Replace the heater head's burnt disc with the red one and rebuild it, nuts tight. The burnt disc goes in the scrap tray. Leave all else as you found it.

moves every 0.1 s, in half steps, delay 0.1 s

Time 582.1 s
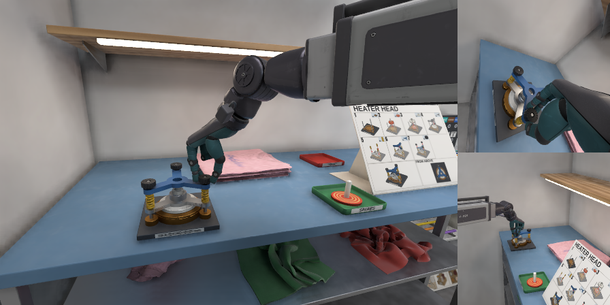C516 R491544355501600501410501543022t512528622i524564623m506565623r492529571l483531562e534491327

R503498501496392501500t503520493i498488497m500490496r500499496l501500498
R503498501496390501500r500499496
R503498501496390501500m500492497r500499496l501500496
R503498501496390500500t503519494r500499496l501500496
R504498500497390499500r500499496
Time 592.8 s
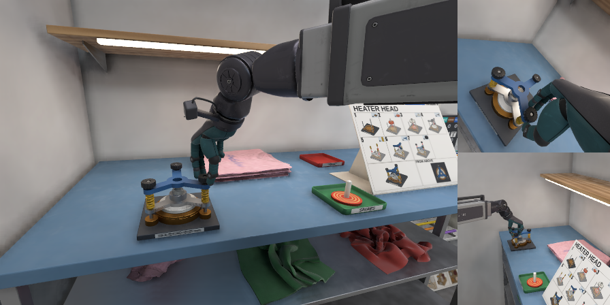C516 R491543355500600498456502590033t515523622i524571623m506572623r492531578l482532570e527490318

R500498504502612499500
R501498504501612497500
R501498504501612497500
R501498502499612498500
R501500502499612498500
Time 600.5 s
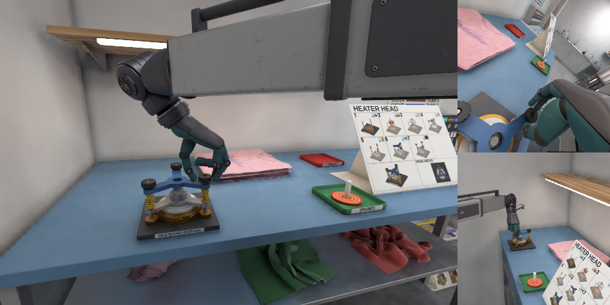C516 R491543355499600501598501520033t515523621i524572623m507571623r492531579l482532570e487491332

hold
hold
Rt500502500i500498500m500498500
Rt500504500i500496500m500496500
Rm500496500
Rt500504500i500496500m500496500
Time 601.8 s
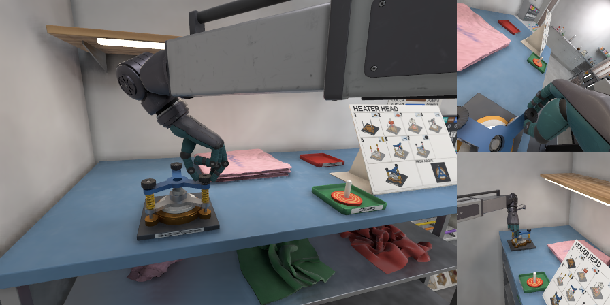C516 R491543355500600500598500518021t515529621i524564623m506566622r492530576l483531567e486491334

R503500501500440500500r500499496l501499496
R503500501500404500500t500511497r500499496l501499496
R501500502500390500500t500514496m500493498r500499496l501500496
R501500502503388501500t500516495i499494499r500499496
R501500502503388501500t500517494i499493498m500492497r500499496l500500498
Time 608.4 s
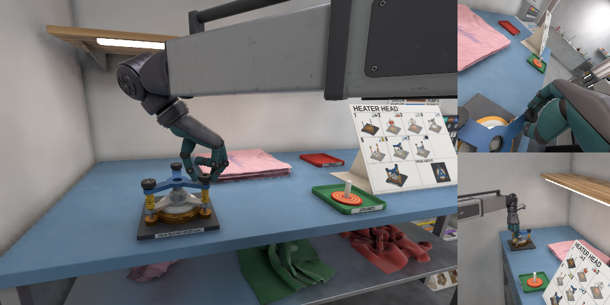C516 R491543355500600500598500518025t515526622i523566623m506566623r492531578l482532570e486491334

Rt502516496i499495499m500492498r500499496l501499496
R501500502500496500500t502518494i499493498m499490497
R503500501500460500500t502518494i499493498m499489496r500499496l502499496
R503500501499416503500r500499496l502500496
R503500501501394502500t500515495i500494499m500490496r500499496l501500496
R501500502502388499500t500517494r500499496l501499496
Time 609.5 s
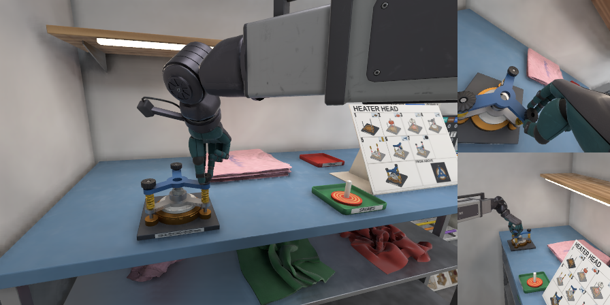C516 R490543355501600499504501600020t515529622i524564622m506564623r492528568l483530558e514491315

R503500501499388503500r500500497l500501499
R503500501499390503500
R503500501500394504500
R503500503500392504500i499494498m500489496r500501498
R503500503499390503500
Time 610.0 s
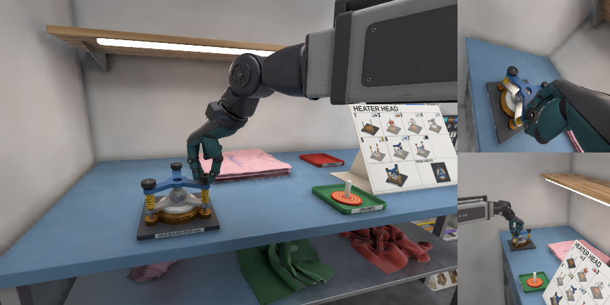C516 R491543355501600500417501555020t515529621i524564623m506565623r492528565l483531556e534490326

R501500504498388501500
R501500504496388501500
R501500504496388501500
R501500504496388501500
R501500504498388501500
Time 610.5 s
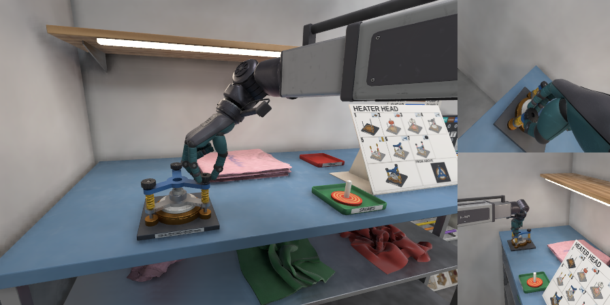C516 R491543355500600501410501457020t515529622i524564622m506564623r492529564l483531556e531491351

R501500504497388499500
R501500504497388499500
R501498504497390499500
R501498502497424497500
hold
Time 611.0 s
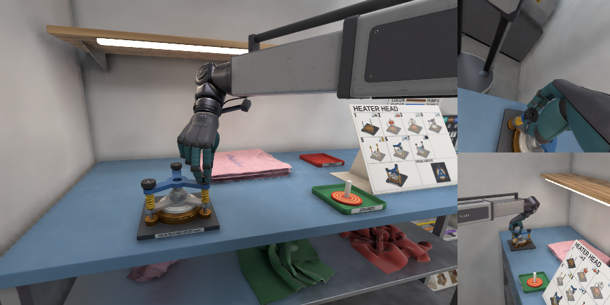C516 R491543355499600501491501400020t515529622i524564622m506565623r492529564l483531556e508491365

R501498502499494498500
Rt500515495i499495499m500490496
Rt499510497i499498500m500493497
R501500502498502501500t500504499i500499500m500497499
R503500501500504500500t500500499i500499500m499500500r500500501
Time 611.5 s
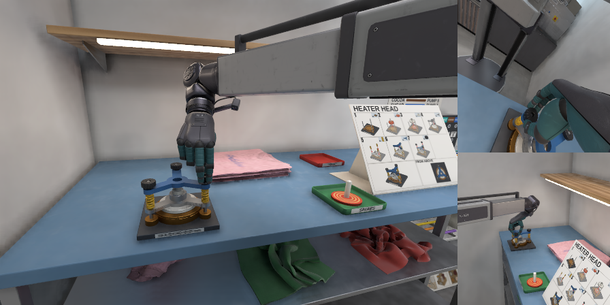C516 R491543355500600500505500400021t515529622i524564622m506565623r492529564l483531556e504491365

Rt500499500i500500499r500500501
Ri500501500m500501500r500500499
R501500502r500500499
R501500502498504501500t500499500i500503500m500503500
R501498502498538501500t500497500m500503500
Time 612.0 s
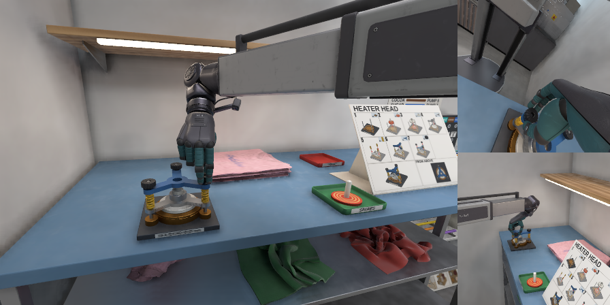C516 R491543355500600500503500400024t515526622i524566622m506566623r492529565l483531557e504491365

R502496499500580500500i500501500
R504496500500604500500m500503500r500500503l500500502
R503498501501610502500i500502501l500499506
R501498502501612502500i500503501r499501509l500500506
R500498500501612502500l499501509
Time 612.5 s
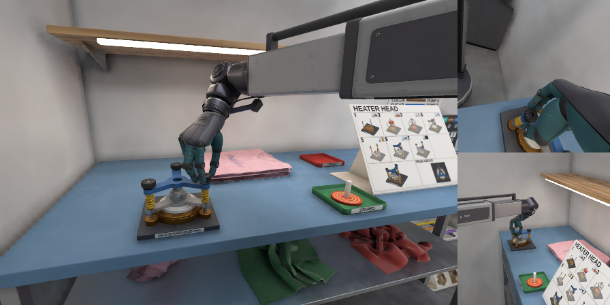C516 R491543355501600500438501422031t515524622i524568623m506571623r493529567l483531559e522491360

R502500499501612502500i500502500r499501506
R503500501501612502500l500501507
R503500501501612502500r500501503l500501504
R501498502503612501500r500501502
R501498502503610501500l500501502
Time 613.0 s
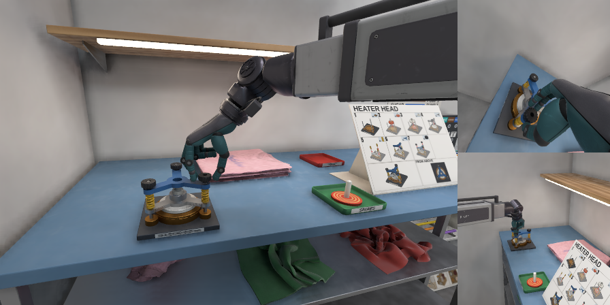C516 R491543355501600499401501514033t515524622i524571623m506571623r491530577l482532569e536490337

R501498502503606501500
R501500502503606501500
R499498503502610499500
R499498503504612499500
R500498504504612499500
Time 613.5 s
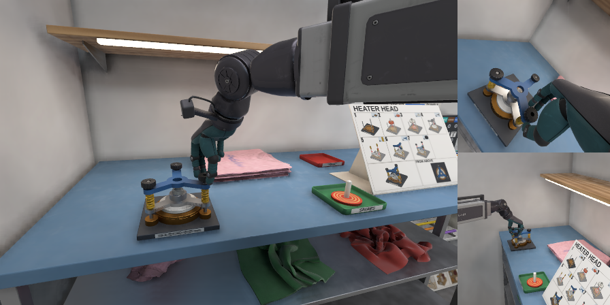C516 R491543355500600498459502591033t515524622i524571623m506571623r491531578l482532570e526490318

R501498504501612497500
R501498504501612497500
R501500504501612497500
R501500504499612498500
R503500503499612496500
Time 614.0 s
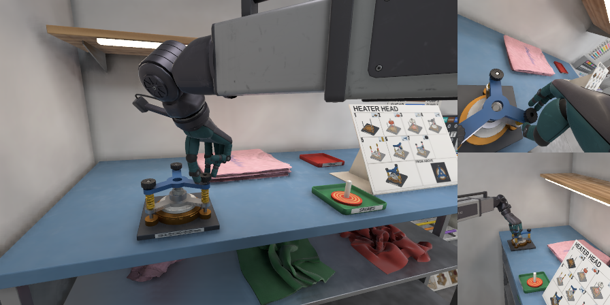C516 R491543355498600500558501581033t515524622i524571623m506571623r491531578l482532570e501490319

R503502503497610497500
R501502504497578497500
R501500504499534496500
R503500501499508498500
hold
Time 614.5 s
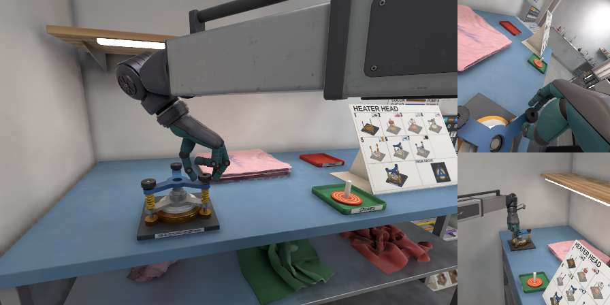C516 R491543355500600500598500518033t515524622i524571623m506571623r491531578l482532570e486491334

Ri500499500m500499500
Rt500504500i500495500m500495500
Rt500505500i500494500m500494500
Ri500494500m501494500
Rt500499500i500494500m501494500
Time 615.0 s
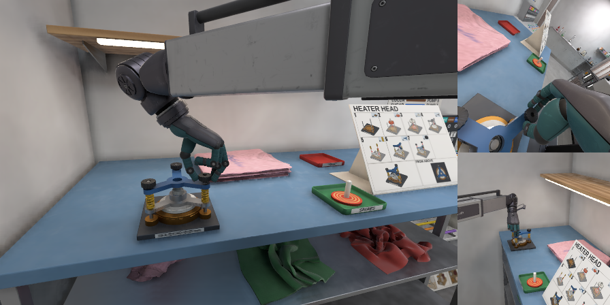C516 R491543355500600500598500518025t515526622i524566623m506566623r491531578l482532570e486491334

Ri500494499m500499500
Rt500505499i499497500m500497499
Rt501513497i499494499m499494497r500499496l501499498
Rt502518495i498492498m499492496l502499496
R501500502500468500500t502515496i499491498r500499496
R501500502501422502500t502516495i498490498m500491497r500499496l502500496
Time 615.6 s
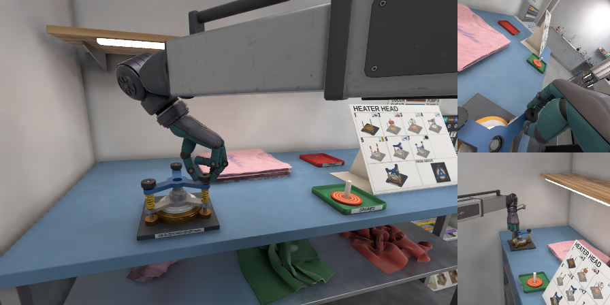C516 R491543355500600500598500518021t515527622i524564623m506564623r492531576l482531568e486491334

R501498502501396502500r500499496l501499496
R501500502500390500500t502518494i498488497m500490497r500499496l501499496
R499500503500388500500r500499496l501499496
R498500501501388502500r500499496l501500496
R500500500501390502500r500499496
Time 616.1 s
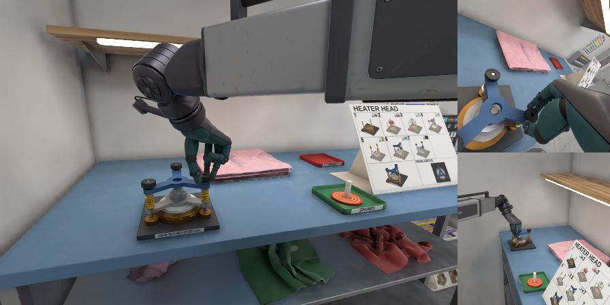C516 R491543355500600499548501588020t515528622i523563623m506563623r492529571l483530562e503491318

R502500499501390502500r500499496
R502500499501388502500t501518494r500500496l500501498
R502500499499390503500
R502500499499392503500
R503500501500394504500r500500497
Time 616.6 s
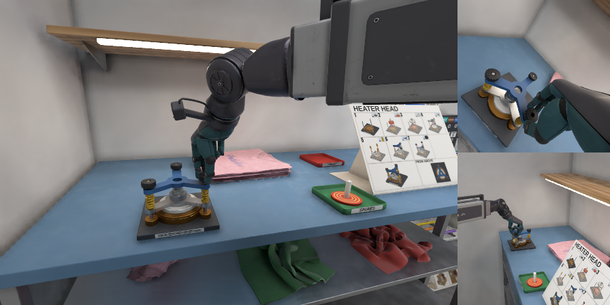C516 R490543355502600499449501586020t514528622i524564623m506564623r492528566l483531557e528490319

R503500501499392503500
R503500501499390503500
R503500501497390503500
R503500501496388501500
R503500503496388500500
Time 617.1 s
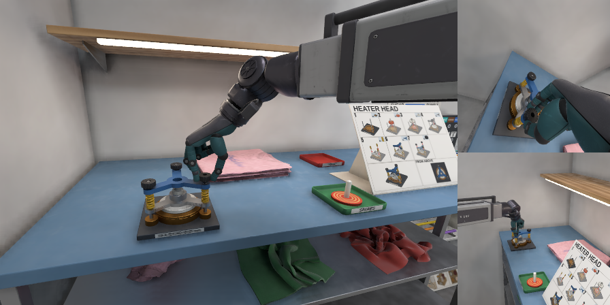C516 R491543355501600501400501502020t514528622i524563623m506563623r492528564l483531556e535491339

R503500503496388500500
R503500503496388500500
R503498503497388499500
R503498503497390499500
R501496504497390497500
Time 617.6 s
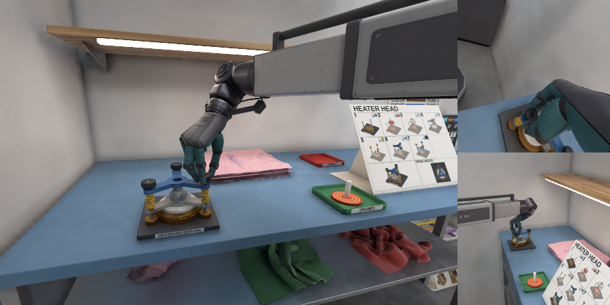C516 R491543355499600501448501415020t514528622i524563623m506563623r492528564l483531556e519491361

R501486504497424497500
R501472502497476497500
R496466501499516498500
R486466501499538498500
R468474502498550501500
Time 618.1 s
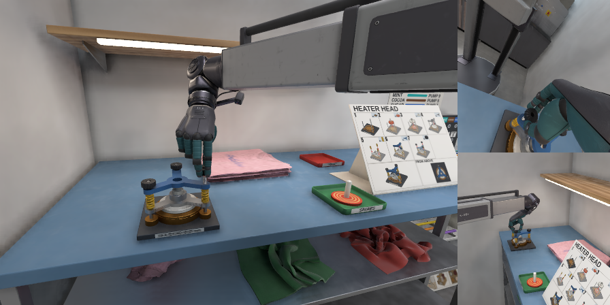C516 R490538355500600500493500400020t514528622i524563623m506563623r492528564l483531556e507487365

R454488503498558501500
R438498500500568500500
R425500499500580500500
R416498500501588502500
R414498499501590502500
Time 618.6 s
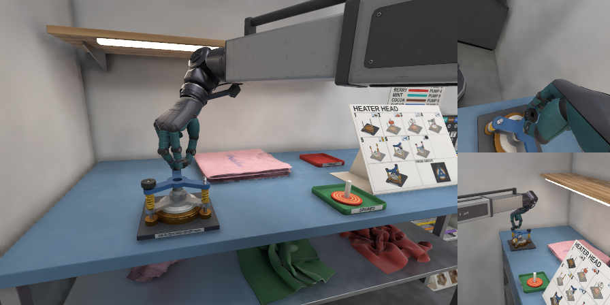C516 R476535355501600500439501421020t514528622i524563623m506563623r492528564l483531556e508484361

R414498499501592502500
R414498499501592504500
R414500499501590504500
R414500499501590504500t503518494
R414500499503592503500
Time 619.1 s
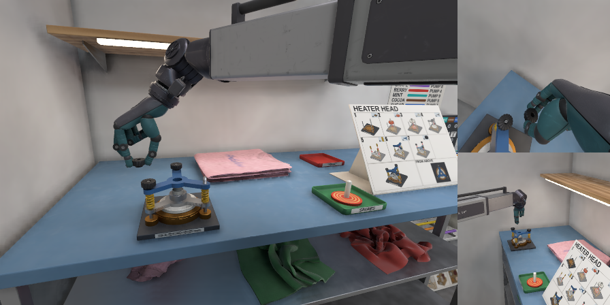C516 R453535354502600499400501493020t514528622i524563623m506563623r492528564l483531556e499484345

R413500497503592501500
R413512497503590501500
R416530498503588501500
R431558499503570501500
R455584500503546501500
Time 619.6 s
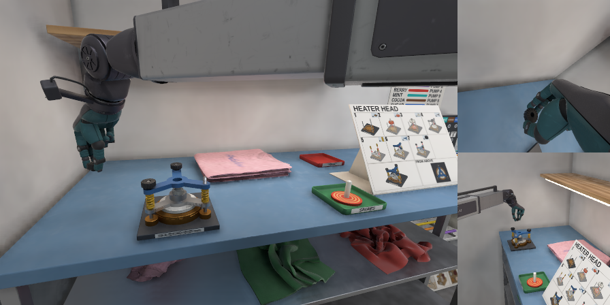C516 R429538353501600498428502570020t515528622i524563623m506563623r492528564l483531556e474487327

R478596500503526501500
R492594501
R498578501
R503556501
R503532501
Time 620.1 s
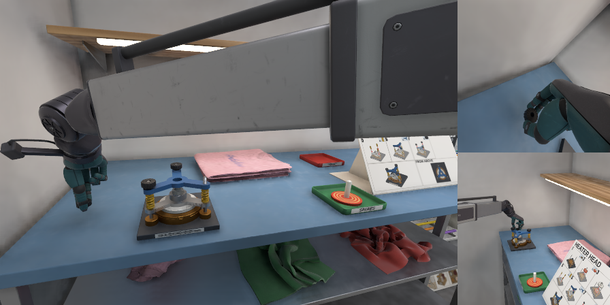C516 R423561353500600499446500584020t515528622i524563623m506563623r492528564l483531556e464507323

R503514501
R501502502
hold
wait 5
R501502504
R501508504
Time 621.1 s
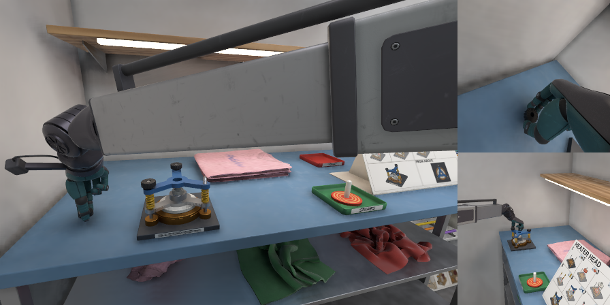C516 R423566353500600500446500584020t515528622i524563623m506563623r492528564l483531556e464511323

R503510501
R503510501
hold
R501502502
Rt501518494m500492497
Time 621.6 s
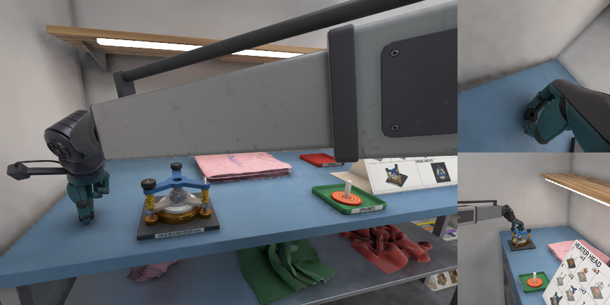C516 R423568353500600500446500584020t515528622i524563623m506563623r492528564l483531556e464513323

hold
hold
R503500501500498500500t501509498i499494499m500496499r500500499
R503500501500496500500t501500500i500501500m500499500r500500501
Rt500499500m500500499r499500500
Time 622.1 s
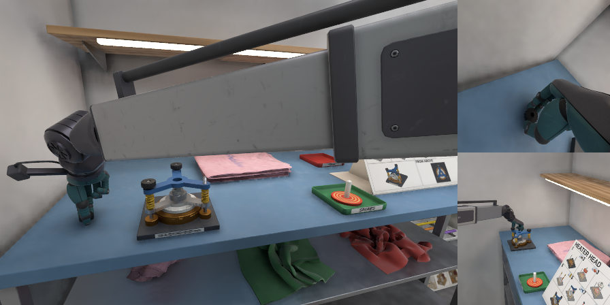C516 R423568353500600500445500584021t514527622i524564623m506564624r492528564l483531556e464513323

Ri500501500m500501500r500500499
Rt500500499i500501500r500500499
R501498504t500499500i500501500m500501500
R501486504t500496500i500506500m500505500r500500501l500500501
R501472502t500493500i500509500m500510499r500501506l500500502
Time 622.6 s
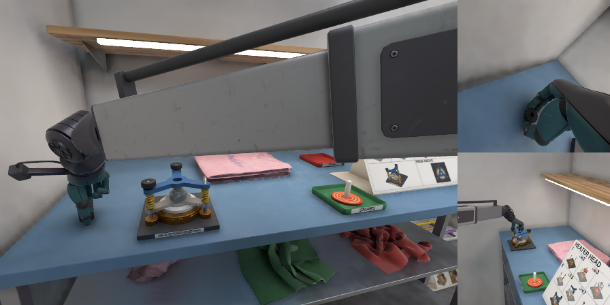C516 R423568353500600500444500583026t514525622i524566623m506566624r492528565l483531557e464513323

R503452501500502500500t500491500i500511500m500512500l499500509
R505434502500506500500i500509500r499502508l500500510
R514420509500516500500t501497500r499502507l500501509
R527414515500530500500r499501503l500500505
R547426522500552500500r500501503l500501502
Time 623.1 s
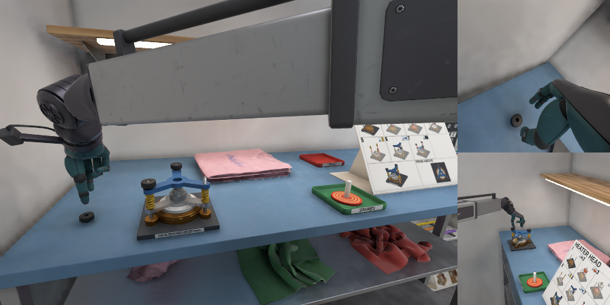C516 R425552354500600500452500588047t515516622i524579623m506578623r492531576l483531567e465500322

R564444531499572498500m500501499l500501502
R569462535499580498500l500501502
R573476538499582498500l500501502
R575484538499584498500
R575488538501586497500
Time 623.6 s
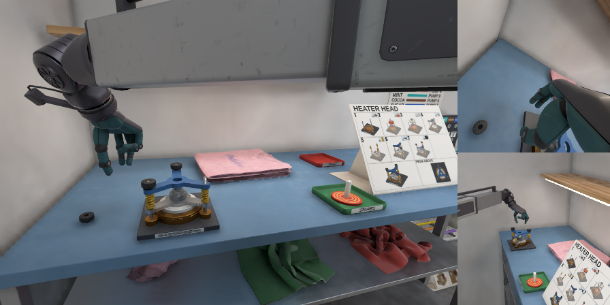C516 R442540362499600499518501598048t515516622i524579623m506579623r492531578l482532570e465488324

R575488538501586497500
R575486538499584498500
R575486538499580498500
R569488535499578498500
R559490531499568496500
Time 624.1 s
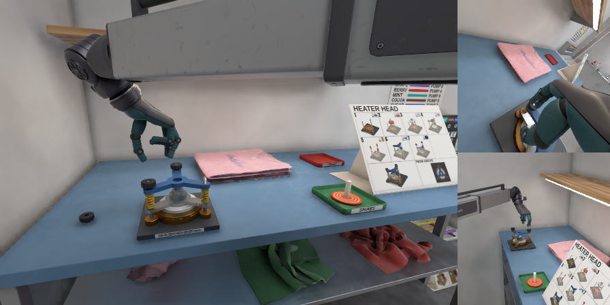C516 R462536371499600500581501558048t515516622i524579623m506579622r492531578l482532570e464485338

R546496525499554496500
R531510518499540498500
R517522511497530499500
R508518505498516501500
R503508503500506500500
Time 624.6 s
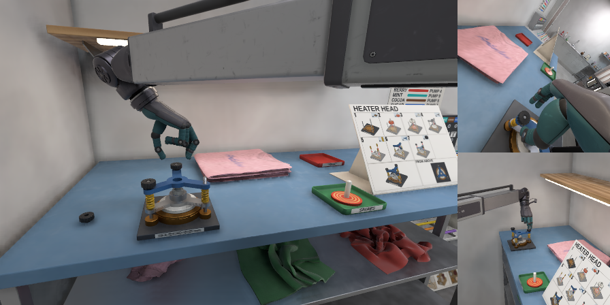C516 R470538376500600500598500521048t515516622i524579623m506579622r492531578l482532570e465486353

hold
hold
hold
R501506502500502500500t500503500i500502499m500497500
R502512499500506500500t500504500i500500499m500496500
R502516499500508500500i500498500m500496500
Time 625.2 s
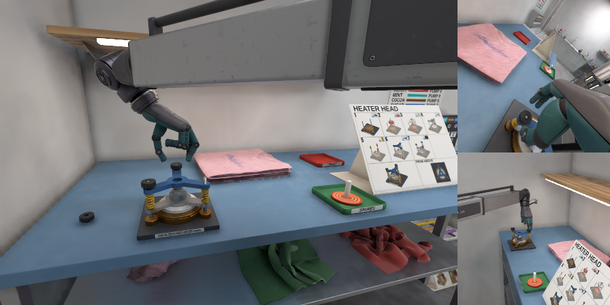C516 R470539376500600500598500519046t515517622i524580623m506578622r492531578l482532570e465487354

R502518499498506501500i500494500m500496500
R501516502498504501500t500503500m500496500
R501510502i500495500m500496500
R503506501t500504500i500496500m500496500
Rt499504500i500496500m500496500
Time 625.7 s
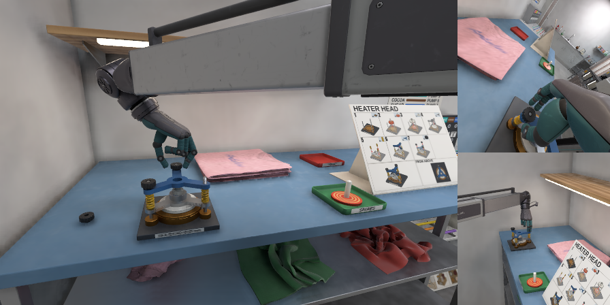C516 R470543375500600500599500514036t516522622i524573623m506571622r492531578l482532570e465491355

Rt499504500i500496500m500496500
R501500504t500504500i500496500m500496500
Rt500505500i500496500m500496500
Rt500505500i500496500m500496500
Rt500499500i500496500m500496500
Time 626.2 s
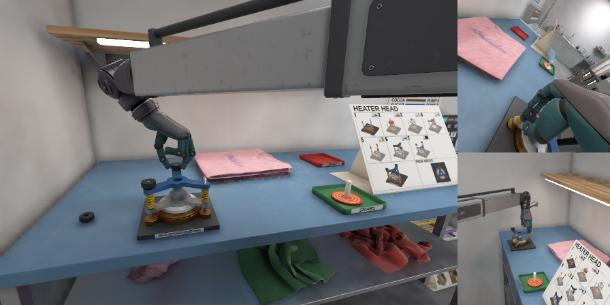C516 R470544375500600500599500514024t515527622i524567623m506565623r492531578l482532570e465492355

Rm500501500
Rt501511496i499496499m500496498r500500498l500500499
Rt502522493i499493498m500492497r500499496l501499496
Ri498492498m500491497
R503498501500496500500t502518494i499491498r500499496l502499496
R503498501500478500500r500499496l502500496
